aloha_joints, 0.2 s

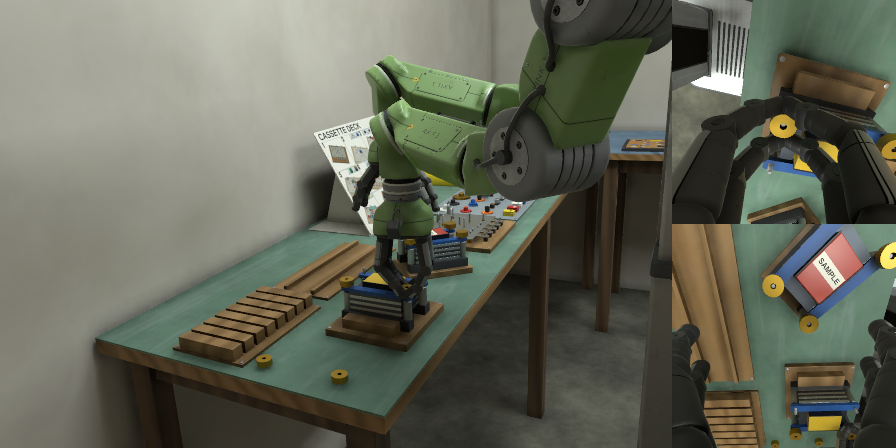R joints 0 -34 70 69 131 133 -49, 416 -198 150, 0 0 -100, -100 0 0, 126, tips 18 -80 143, 18 80 143, -18 80 143, -18 -80 143. L joints -36 -49 64 81 39 -116 -92, 287 44 89, 0 -1 -100, 98 22 0, 0, tips 19 4 146, 18 -6 146, -18 -4 146, -18 6 147. Torso joints 827. Base. Camera -89 858 464, 50 -82 -28, -86 -50 -7
[-0.636, -0.863, 1.111, 1.410, 0.684, -2.031, -1.606, 0.00, 0.019, 0.004, 0.146, 0.018, -0.006, 0.146, -0.018, -0.004, 0.146, -0.018, 0.006, 0.147, -0.002, -0.602, 1.223, 1.208, 2.289, 2.315, -0.853, 1.00, 0.018, -0.080, 0.143, 0.018, 0.080, 0.143, -0.018, 0.080, 0.143, -0.018, -0.080, 0.143, 0.827, 0.000, 0.000, 0.000]

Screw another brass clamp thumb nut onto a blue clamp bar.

[-0.638, -0.826, 1.052, 1.451, 0.700, -2.069, -2.098, 0.00, 0.018, -0.016, 0.134, 0.018, 0.024, 0.127, -0.018, 0.026, 0.126, -0.018, -0.026, 0.126, -0.002, -0.603, 1.224, 1.208, 2.288, 2.315, -0.852, 1.00, 0.018, -0.080, 0.143, 0.018, 0.080, 0.144, -0.018, 0.079, 0.144, -0.018, -0.079, 0.144, 0.827, 0.000, 0.000, 0.000]
